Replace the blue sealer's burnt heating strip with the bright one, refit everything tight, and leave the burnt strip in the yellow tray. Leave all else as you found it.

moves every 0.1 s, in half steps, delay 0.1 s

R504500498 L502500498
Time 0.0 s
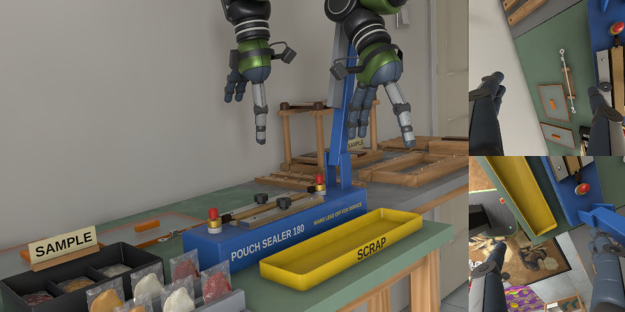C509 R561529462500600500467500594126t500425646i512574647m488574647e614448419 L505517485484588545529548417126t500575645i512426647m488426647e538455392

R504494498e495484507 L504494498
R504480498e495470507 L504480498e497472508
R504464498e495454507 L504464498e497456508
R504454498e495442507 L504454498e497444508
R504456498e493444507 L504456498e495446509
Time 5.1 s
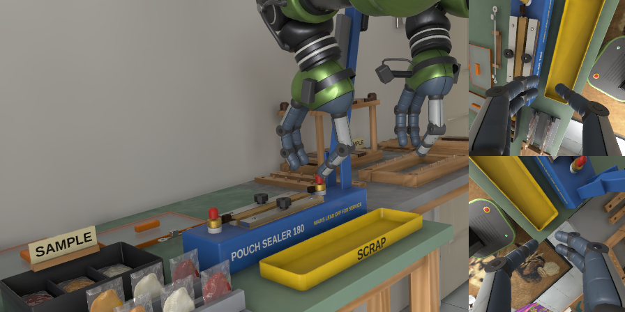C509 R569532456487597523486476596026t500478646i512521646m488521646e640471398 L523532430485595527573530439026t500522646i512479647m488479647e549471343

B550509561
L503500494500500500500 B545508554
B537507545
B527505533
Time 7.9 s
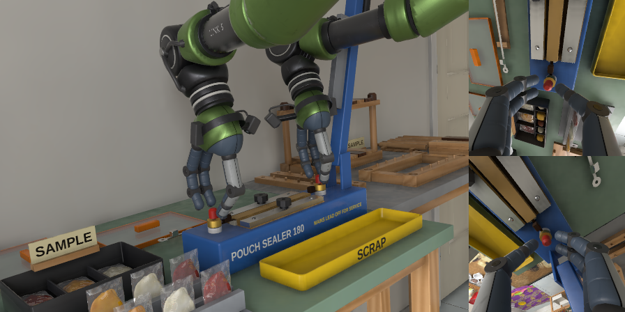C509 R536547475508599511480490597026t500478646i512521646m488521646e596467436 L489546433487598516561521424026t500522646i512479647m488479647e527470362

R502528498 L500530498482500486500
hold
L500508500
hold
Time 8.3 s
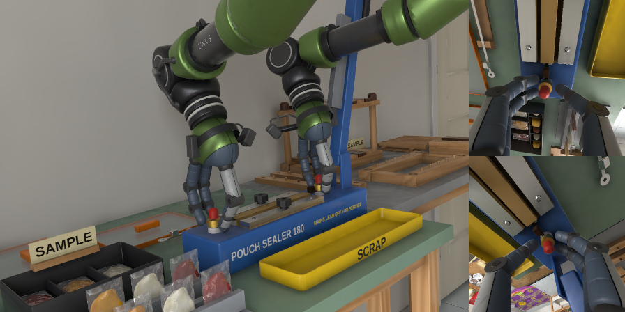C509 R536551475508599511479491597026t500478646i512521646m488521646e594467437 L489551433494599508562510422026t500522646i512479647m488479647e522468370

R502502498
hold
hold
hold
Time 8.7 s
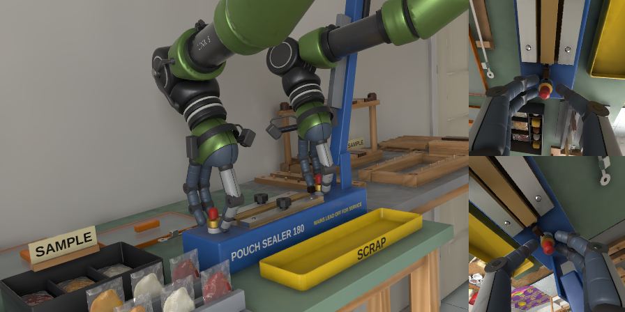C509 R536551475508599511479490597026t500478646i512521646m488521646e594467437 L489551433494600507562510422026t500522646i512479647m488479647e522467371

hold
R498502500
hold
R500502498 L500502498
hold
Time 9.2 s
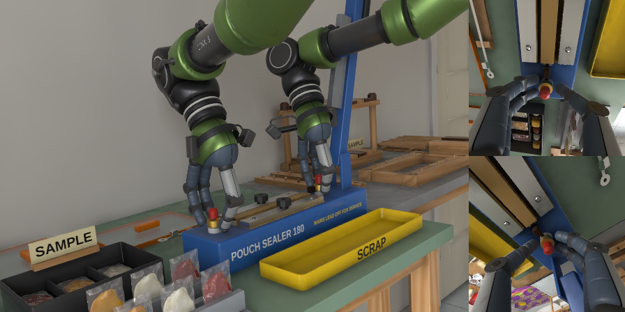C509 R536551475508599511479490597026t500478646i512521646m488521646e594467437 L489551433494600507562510422026t500522646i512479647m488479647e522467371

hold
Rt500505500i500495500m500495500 Lt500495500i500505500m500505500
hold
Rt500505500 Lt500495500i500506500m500506500
Rt500505500i500495500m500495500 Lt500495500i500506500m500506500
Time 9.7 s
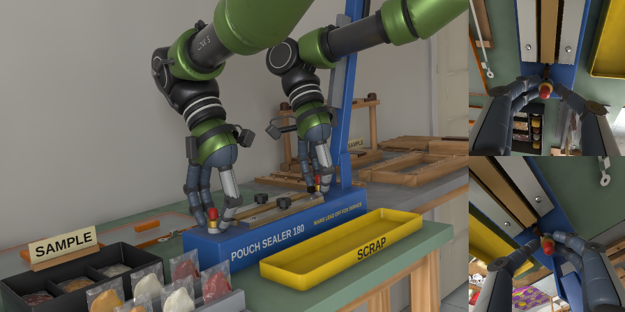C509 R536551475508599511479490597018t500482646i512517646m488517646e594467437 L489551433494600507562510422018t500518646i512483647m488483647e521467371

Rt500505500i500495500m500495500 Lt500499500i500506500m500506500
Rt500500499i500495500 Lt500499499i500501499m500501499
Rt500502500i500499500m500499500 Lt500484493i500512495m500512495
Rt500516492i500489495m500489495 Lt500470483i500523488m500522488
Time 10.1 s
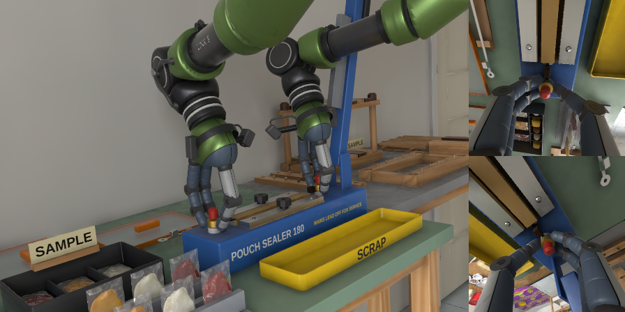C509 R536551475508599512479490597014t500483646i512515647m488514647e594467437 L489551433494600508562510422015t500518646i512485647m488486647e521467371

Rt500531483i500478489m500478489 Lt500462475i500531483m500530483
Rt500539473i500470483m500470483
R500500500500484500500t500537475 L500498502502474500500t500466478m500529484
R500500500500454500500t500535477 L500498504502430500500
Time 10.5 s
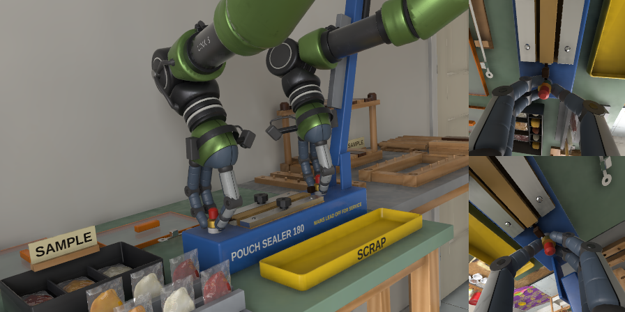C509 R536551475508599511479490597009t500487644i512513646m488512646e594467437 L489551433494600507562510422008t500513643i512487646m488488646e522467371

R500498502500424500500i500470484 L499498504500388500500
R500498502500404500500 L499498504500360500500
R500498502500412500500 L499498504500372498500
R500498500500440500500 L498498502500412498500
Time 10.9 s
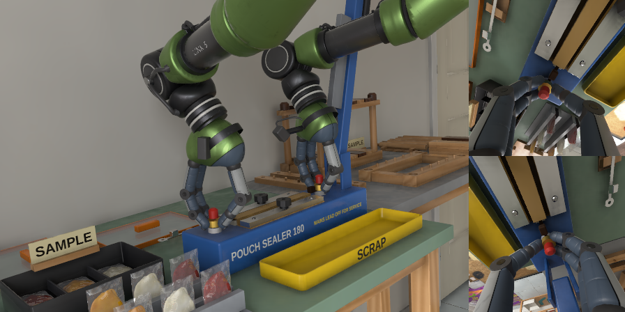C509 R537551475503599514445490583008t500487644i512513646m488512646e593467437 L489551433490599504593510466008t500513643i512488646m488488646e522468368

hold
hold
hold
hold
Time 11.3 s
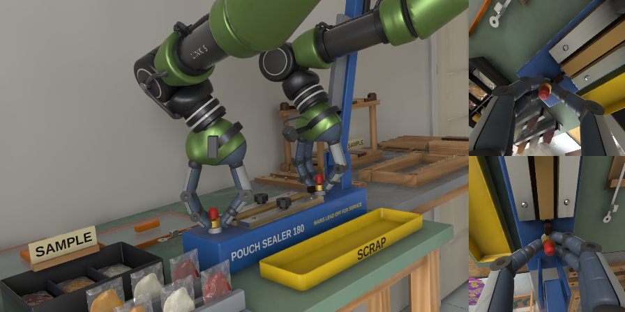C509 R537551475501599514431490571008t500487644i512513646m488512646e593467436 L489551433491600501599509493008t500513643i512488646m488488646e522469365

hold
Rt500519491i500484493m500485493 Lt500482491i500515493m500515493
Rt500499500i500499500m500499500 Lt500501500i500501500m500501500
Rt500499500i500501500m500501500 Lt500501500i500499500m500499500
Rt500498500i500503500m500503500 Lt500502500i500497500m500497500
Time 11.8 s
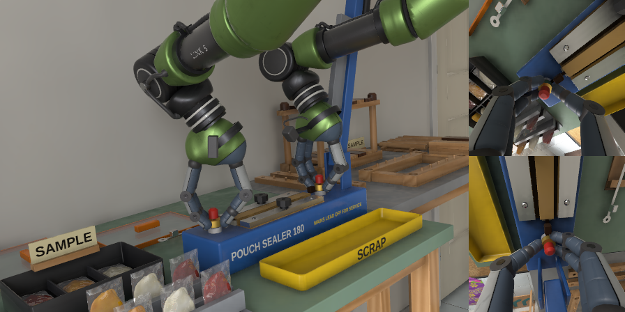C509 R537551475501599514430490571010t500486644i512513646m488512646e593467436 L489551433491600501599509494010t500515644i512488646m488488646e522469365

Rt500498500i500504500m500504500 Lt500502500i500496500m500496500
Rt500493500i500510500m500509500 Lt500507500i500489500m500490500
Rt500486500i500513500m500514500 Lt500513500i500486500m500487500
Rt500488500i500510500m500511500 Lt500512501i500489501
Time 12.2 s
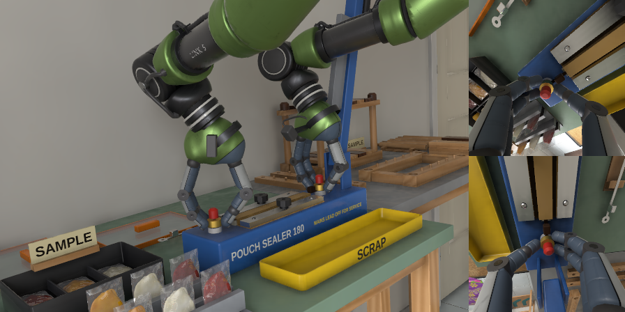C509 R536551475500599514430490571019t500481645i512517646m488517646e593467436 L489551433491600501599509494019t500519644i512483646m488483646e522469365

Rt500493500i500506500 Lt500506501i500494500
Lm500497501
Li500499500
hold
R498502498 L497500494500512502500
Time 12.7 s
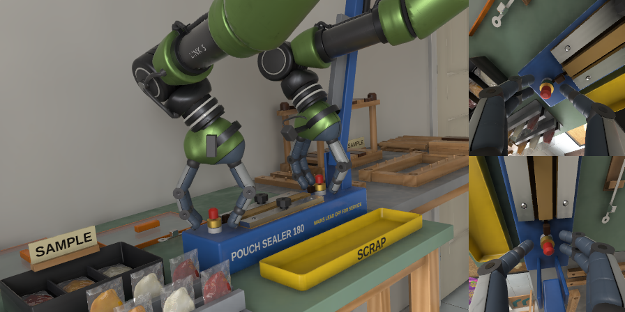C509 R536551475501599514430490571040t500470645i512527646m488528646e593467436 L489551433491600501599509494040t500529645i512473646m488472647e522469365

R492500497 L490498485500538502500
R485498494502498500500 L475498481500568502500
R483498490504498500500 L462498483500596504500
R479500491 L454500500502614504500
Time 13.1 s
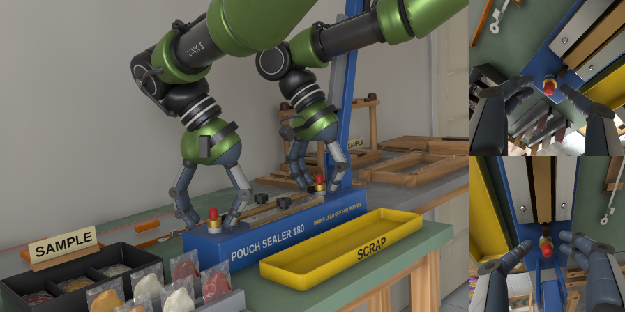C509 R535551475501599514430490571040t500470645i512528646m488528646e592466436 L486551431490599503596510473040t500529645i512472647m488472647e522469366

R477500495504498501500 L453500526502624504500
R478500505504498501500 L471500542500608502500
R486500520 L497500541498572500500
R501502528 L521500526
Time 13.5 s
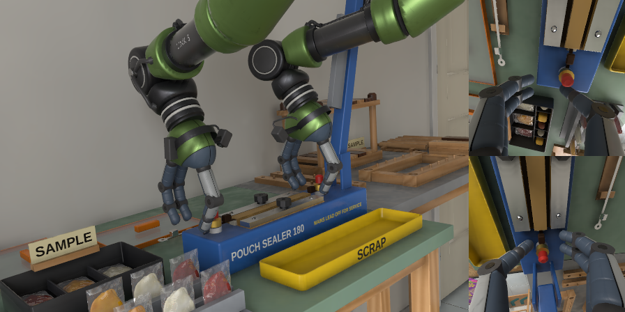C509 R531550474500599517429488570040t500470645i512528646m488528646e590466436 L480551435492599510563513423040t500529645i512472647m488472647e518466373

R516502530 L535500506500514500500
R520500530 L538500499
R514500535t500503500 L543500507
R513500541t500506500 L548500516
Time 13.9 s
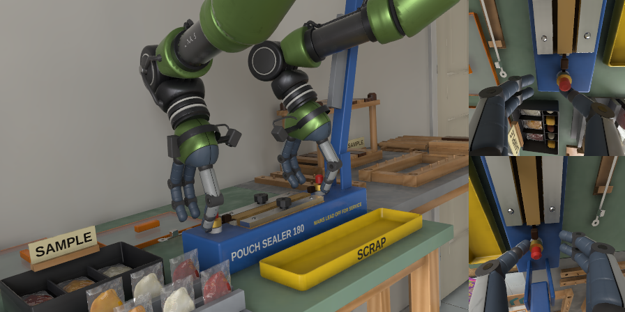C509 R532550478500599517429488570045t500466645i512528646m488528646e589465437 L483551436493599510554512417041t500529645i512472647m488472647e518466375

R516502544t500508500 L547500518
R519502526t500510499 L528502501
R522502485t500511499 L492502471t500495500
R508502447t500505499 L459502463t500498500
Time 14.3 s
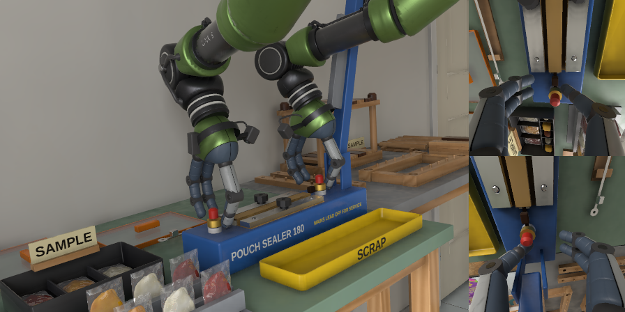C509 R535550484500599517429488570039t500471645i512528646m488528646e589465440 L489550438493599510554512417041t500530645i512472647m488472647e521466374

R478500432t500499500 L436500484
R460500451t500497500 L443500509
R464500488t500497500 L473500525
R486502516 L506502519
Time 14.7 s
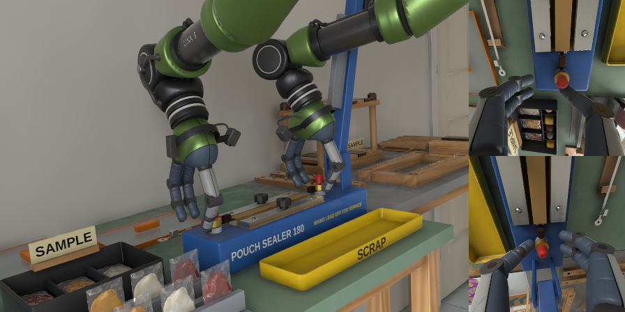C509 R533550475500598518429488569039t500472645i512528646m488528646e591466436 L481550435494599511555513417040t500529646i512472647m488472647e519466374

R510502529 L529502507
R520502530 L538500501
R517500536t500503500 L543500507t500501500
R513502541t500506500 L548500514
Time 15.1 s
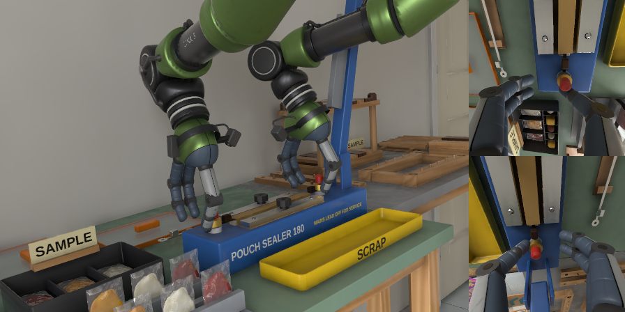C509 R532550478501599517429489570045t500465646i512528646m488528646e589465437 L482550436493599510555512417040t500529646i512472647m488472647e518466374

R516502544t500508499 L549500518
R519502526t500510499 L528502501t500496499
R522502485t500511498 L495504472t500495499
R508502449t500505499 L459504465t500498500
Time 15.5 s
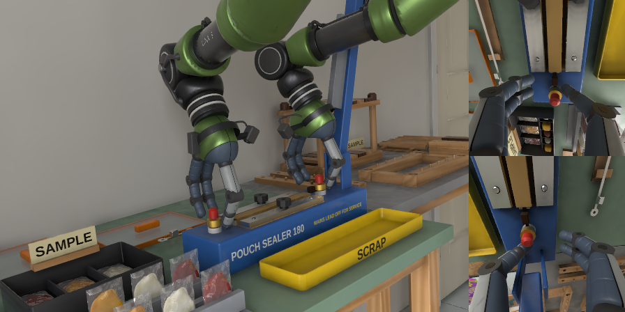C509 R535550484500599517429488570039t500471645i512528646m488528646e589465440 L489550438493599510555512417041t500530645i512472647m488472647e521466374

R478500432t500499500 L436500484
R462498452t500497501 L442498507
R464500486t500497501 L473500523
R486504516 L506502519
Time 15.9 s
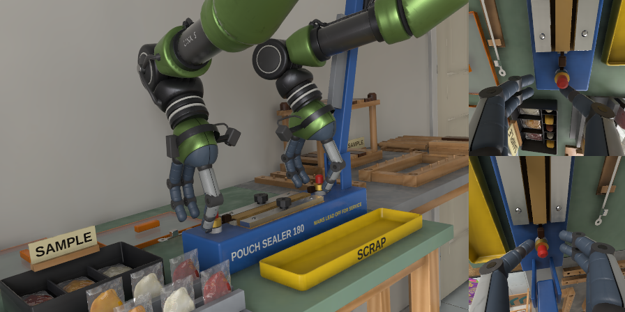C509 R533550475500598518429488569039t500472645i512528646m488528646e591466436 L481550435494599511555513417040t500529646i512472647m488472647e519466374

R510504529t500499500 L529502507
R520502532 L538500501
R517500536t500503499 L543500507
R513500541t500506499 L548500516
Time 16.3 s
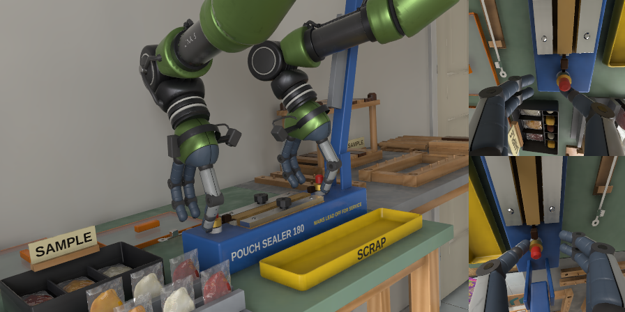C509 R532550478501599517429489570045t500465646i512528646m488528646e589465437 L483550436493599510555512417041t500530646i512472647m488472647e519466374

R516502544t500508499 L547500518
R519502524t500510499 L526502501t500495499
R522502485t500511499 L492504471t500495499
R508502449t500505499 L459504463t500498500
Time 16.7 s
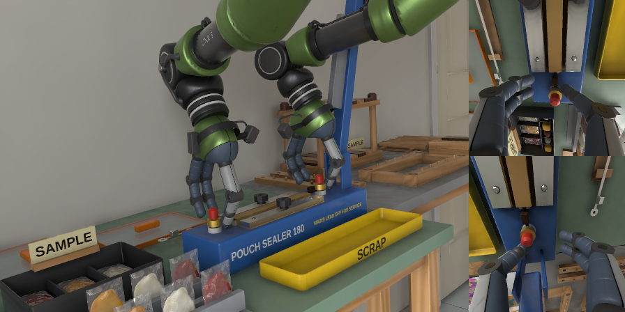C509 R535550484500599517429488570039t500471645i512528646m488528646e589465440 L489550438493599510555512417040t500529646i512472647m488472647e521466374

R478500434t500499500 L436500484t500500499
R462500450 L443498509t500500499
R464500482t500497500 L470500522t500499500
R487502512 L504502516t500500501
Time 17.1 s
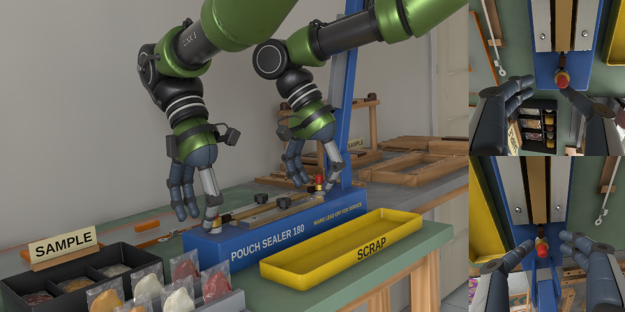C509 R533550475500598518429488569038t500472645i512528646m488528646e591466436 L481550435494599511555513417040t500529645i512472647m488472647e519466374

R513502527 L529502503
R524502533 L540500499
R519500540t500502500 L547500506
R514502545t500505500 L552500516t500501500
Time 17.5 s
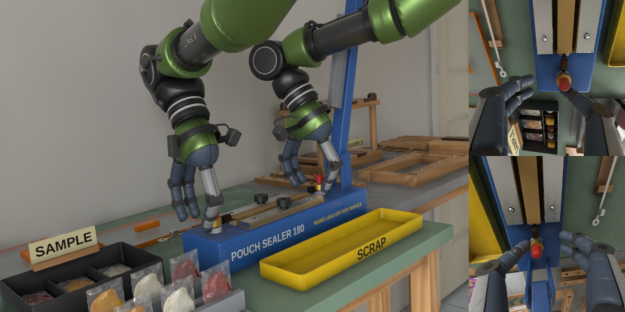C509 R533550478500599517429488570045t500466645i512528646m488528646e590465437 L483550435493599510555512417041t500530646i512472647m488472647e519466374

R512502545t500507500 L547500518t500498499
R515502522t500509499 L524502501t500496499
R520502481t500509499 L490504471t500496499
R508502447t500503499 L459504465t500499500
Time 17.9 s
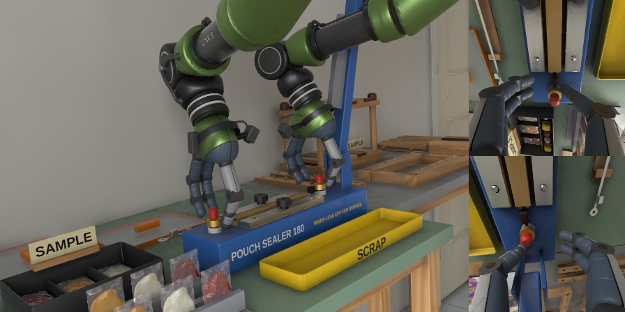C509 R535550484500599517429488570039t500472645i512528646m488528646e589465440 L489550438493599510555512417041t500530646i512472647m488472647e521466374

R478500432t500499500 L436502484
R461498444t500497500 L436498506
R464500468 L456500516
L477502513
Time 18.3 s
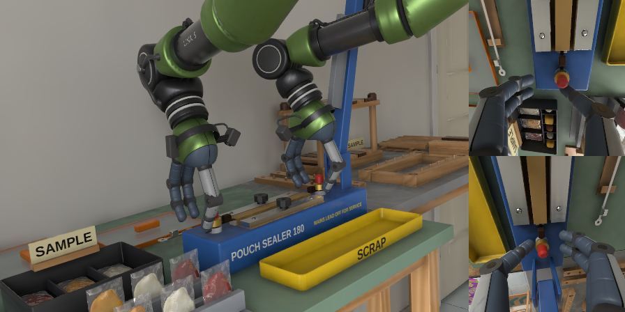C509 R533550475500598518429488569039t500472645i512528646m488528646e591466436 L481550435494599511555513417040t500529646i512472647m488472647e519466373

R494504499
hold
hold
hold
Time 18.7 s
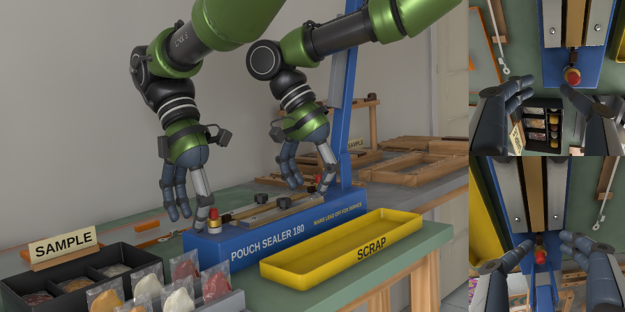C509 R531550474500599517429488570040t500471645i512528646m488528646e589466436 L479550437494599511555512417040t500529646i512472647m488472647e516465376

hold
R501502510 L510502503
R503502522 L521502507
R514502529 L532502502
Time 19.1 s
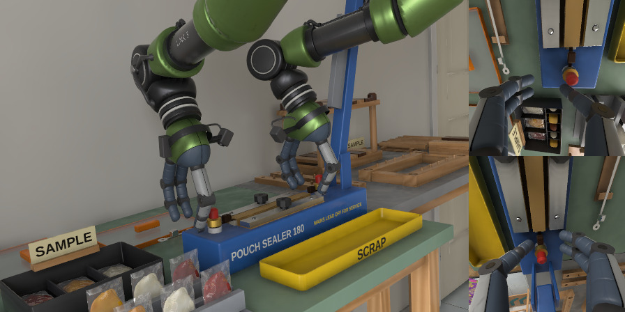C509 R531550474500599517429488570040t500471645i512528646m488528646e589466436 L479550436494599511555512417040t500529646i512472647m488472647e517465376

R524500531 L541500493
R520500536 L544500499500500500500
R513500543t500503500 L550502512
R512502545t500506500 L549500520
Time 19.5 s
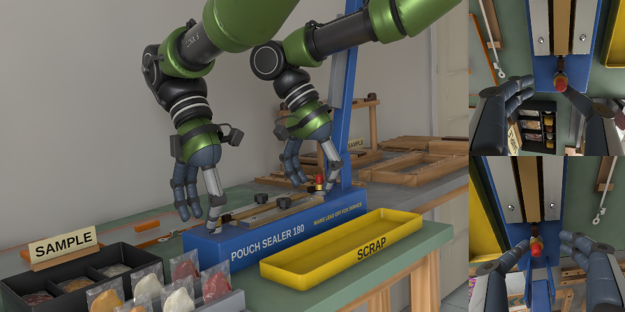C509 R533550478500599517429488570045t500466646i512528646m488528646e590465437 L484550435493599510555512417042t500531646i512472647m488472647e519466373

R513502537 L538502513
R518502502t500509499 L506502487t500496499
R515502460t500507499 L475504463
R494500436t500501500 L446502470t500499500
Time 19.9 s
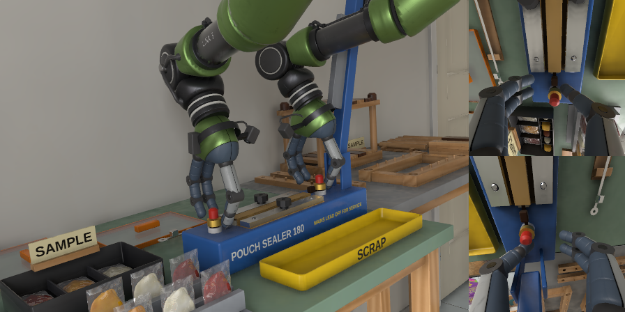C509 R536550483500599517429488570039t500472645i512528646m488528646e589465440 L489550437493599510555512417040t500529645i512472647m488472647e521467373

R466498438t500498500 L433500496
R460498469 L454498518
R474502499 L487500522
R499504522 L517502510
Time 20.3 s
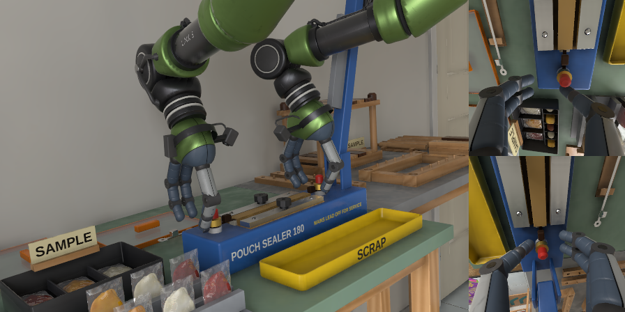C509 R532550475500598518429488569039t500471645i512528646m488528646e590466436 L480550436494599511555513417040t500529646i512472647m488472647e518466374

R522504530 L536502498
R522500536 L544500501
R515500542 L552500512t500501500
R512500545t500506499 L551500520
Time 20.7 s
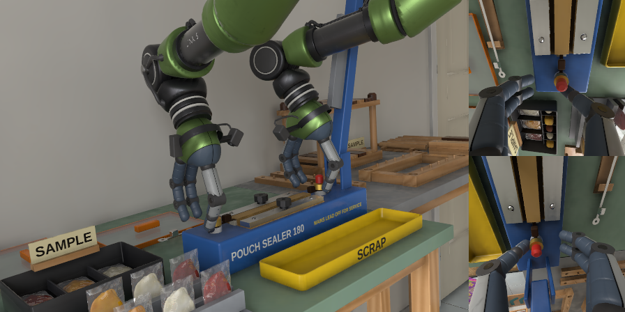C509 R533550478500599517429488570045t500466646i512528646m488528646e590465437 L484550435493599510555512417042t500531646i512472647m488472647e519466374

R513502539t500508499 L538502513
R519502504t500509499 L506504487t500496499
R517502462t500508499 L473504463
R494502436t500501500 L446502470t500499500
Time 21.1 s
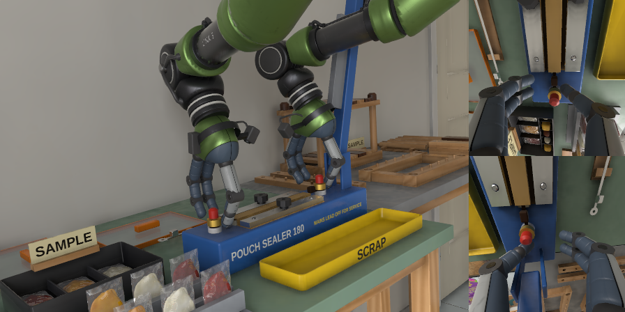C509 R536550483500599517429488570038t500472645i512528646m488528646e589465440 L489550437493599510555512417040t500529645i512472647m488472647e521467373

R466498438t500498500 L435498496
R460500469 L456498517
R474502499t500498500 L487500522
R501504522 L515502510
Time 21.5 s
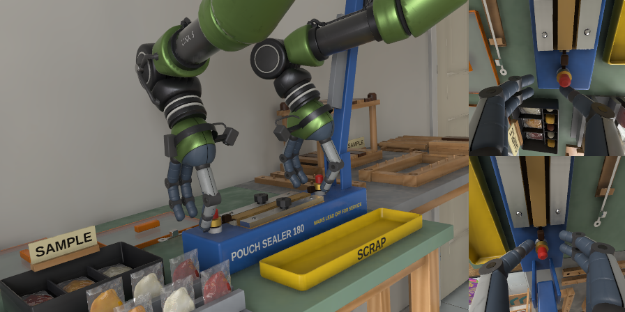C509 R532550475500598518429488569039t500472645i512528646m488528646e590466436 L481550436494599511555513417040t500529645i512472647m488472647e518466374

R522502530 L536502498
R522500536 L544500501
R515500542t500503500 L550502512t500501500
R512502545t500506500 L549500520
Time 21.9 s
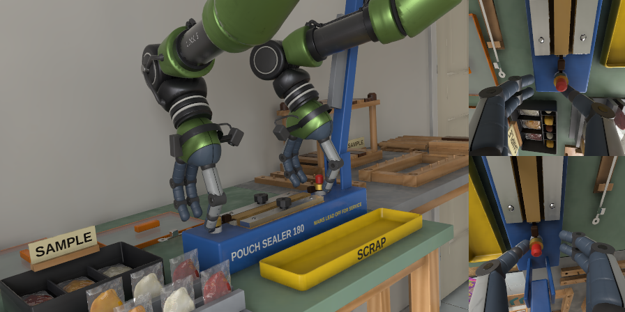C509 R533550478500599517429488570045t500466646i512528646m488528646e590466437 L484550435493599510555512417042t500531646i512472647m488472647e519466374

R513502537t500508499 L538502513
R517502504t500509499 L506502487t500496499
R517502462t500508499 L475504463
R494502438t500501500 L446502470t500499500
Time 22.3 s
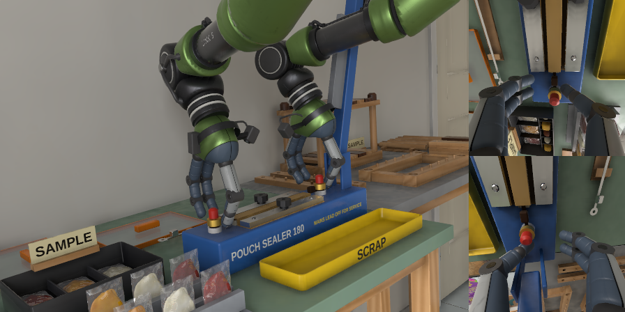C509 R536550483500599517429488570038t500472645i512528646m488528646e589465440 L489550437493599510555512417041t500530645i512472647m488472647e521467373

R466498438t500498500 L435500496
R460498467 L456498517
R474502499t500498500 L487500522
R501504522 L517502510
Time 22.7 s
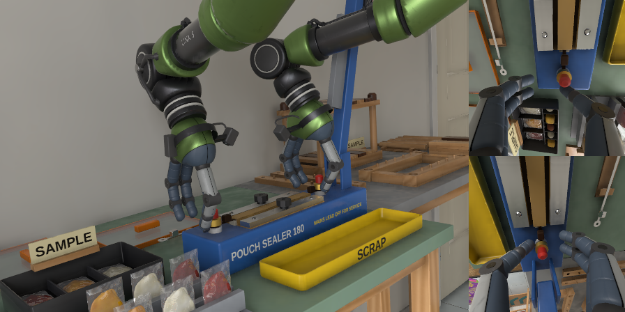C509 R532550475500598518429488569039t500472645i512528646m488528646e590466436 L481550436494599511555513417040t500529645i512472647m488472647e518466374

R522504530 L536502498
R522500536 L544502501
R515500542t500503500 L550500512
R512500545t500506499 L549500520
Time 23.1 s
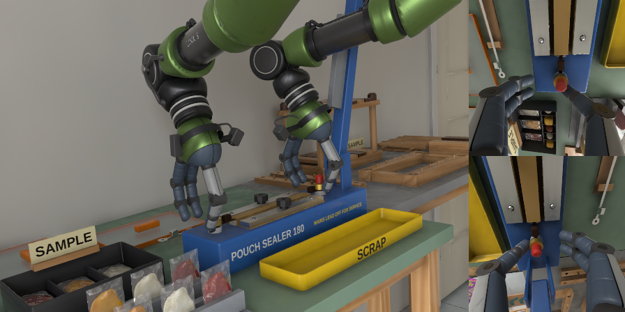C509 R533550478500599517429488570045t500466646i512528646m488528646e590465437 L484550435493599510555512417042t500531646i512472647m488472647e519466373

R513502537t500508499 L538502513
R519502504t500509499 L506502487t500496499
R517502462t500508499 L475504463
R494502438t500501500 L446502470t500499500
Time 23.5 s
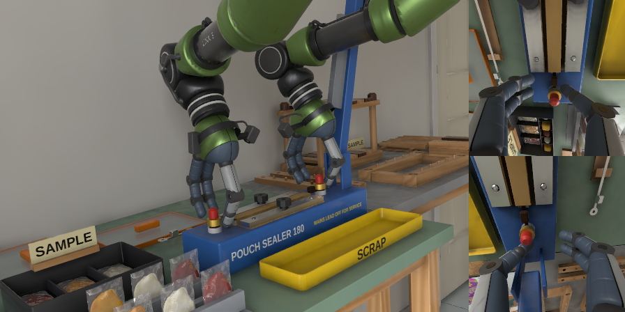C509 R536550483500599517429488570038t500472645i512528646m488528646e589465440 L489550437493599510555512417040t500529645i512472647m488472647e521467373

R466498438t500498500 L433500496
R460500469 L454498518
R474502499t500498500 L485500522
R501504522 L517502510
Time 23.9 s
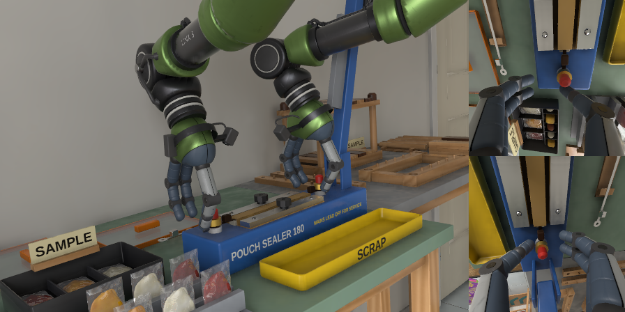C509 R532550475500598518429488569039t500471645i512528646m488528646e590466436 L480550436494599511555513417040t500529645i512472647m488472647e518466374

R522502530 L536502498
R522500536 L546500500
R515500542t500504500 L552500512t500501500
R512502545t500506500 L551500520
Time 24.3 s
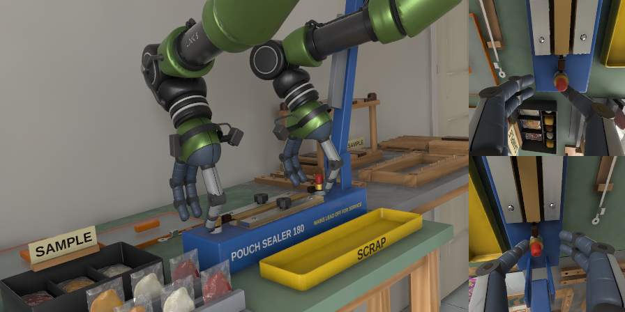C509 R533550478500599517429488570045t500465646i512528646m488528646e590466437 L484550435493599510555512417042t500531646i512472647m488472647e519466374

R513502537t500508499 L538502513
R519502504t500509499 L506504487t500496500
R517502462t500508499 L473504463t500498500
R494502436t500501500 L444502471
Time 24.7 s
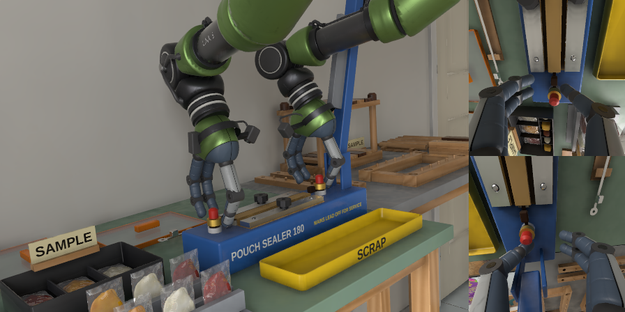C509 R536550483500599517429488570038t500472645i512528646m488528646e589465440 L489550437493599510555512417040t500529646i512472647m488472647e521467373

R466498436t500498500 L433500494
R460500456 L445498513
R471502479t500498500
L485502510
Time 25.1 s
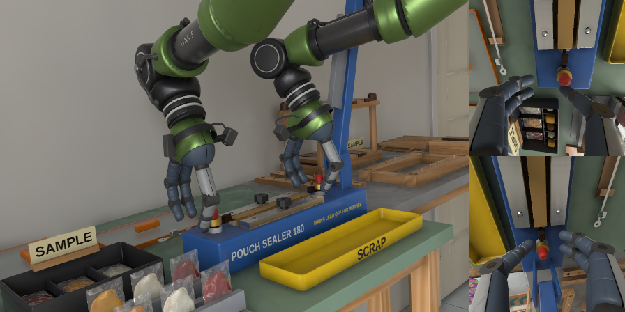C509 R532550474500598518429488569039t500472645i512528646m488528646e591466436 L480550435494599511555513417040t500529646i512472647m488472647e518466374

R498502500
hold
hold
hold
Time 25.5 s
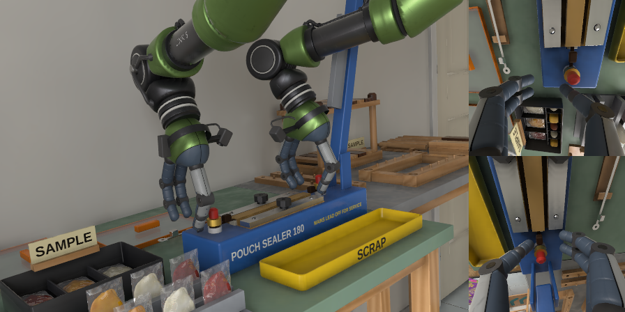C509 R531550474500599517429488570040t500471645i512528646m488528646e589466436 L479550436493599510555512417040t500529646i512472647m488472647e517465376

hold
R499502510 L511502505
R503502522 L521502507
R514502529 L534502502
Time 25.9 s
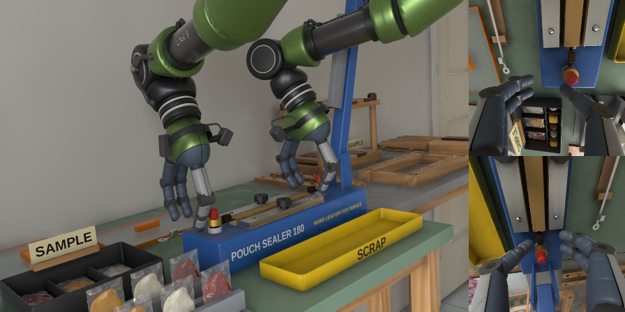C509 R531550474500599517429488570040t500471645i512528646m488528646e589466436 L479550436493599510555512417040t500529646i512472647m488472647e517465376

R526502531 L541500493
R522500536 L546500498
R513500543t500503500 L550500512t500501500
R512500545t500506499 L549500520
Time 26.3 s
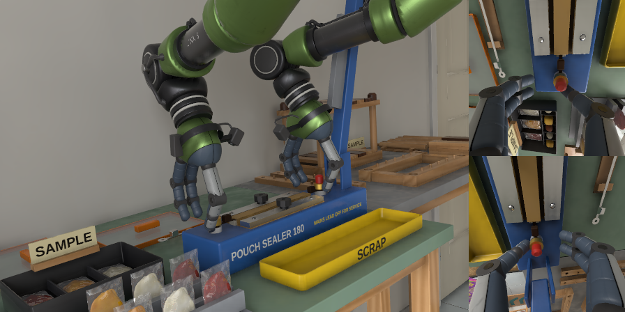C509 R533550478500599517429488570045t500466646i512528646m488528646e590466437 L484550435493599510555512417042t500531646i512472647m488472647e519466373

R513502537t500508499 L538502513
R518502502t500509499 L506502487
R515502462t500507499 L473504463
R494502436t500501500 L446502470
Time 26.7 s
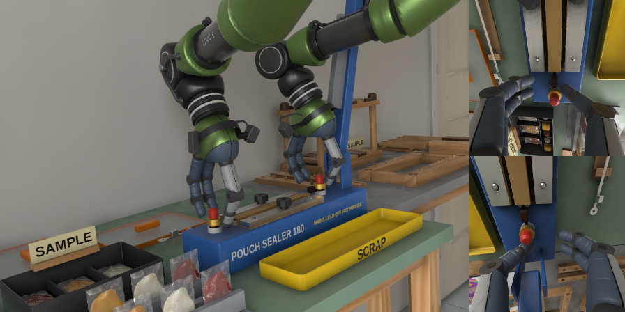C509 R536550483500599517429488570038t500472645i512528646m488528646e589465440 L489550437493599510555512417041t500529646i512472647m488472647e521467373

R466498438t500498500 L433500496
R460500467 L456500517
R472502499t500498500 L487502522
R499504522 L517502510
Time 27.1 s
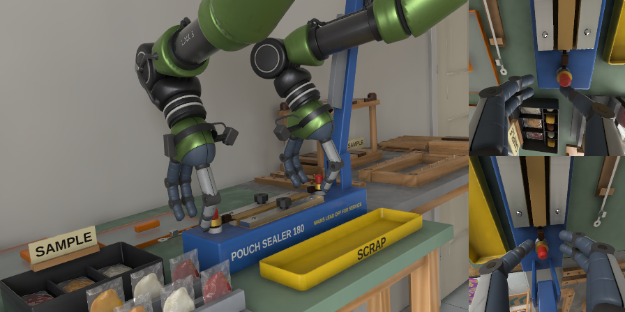C509 R532550475500598518429488569039t500472645i512528646m488528646e591466436 L480550436494599511555513417040t500529646i512472647m488472647e518466374

R522502530 L536502498
R522500536 L544500501
R515500542t500504500 L550500512
R514502545 L549500518
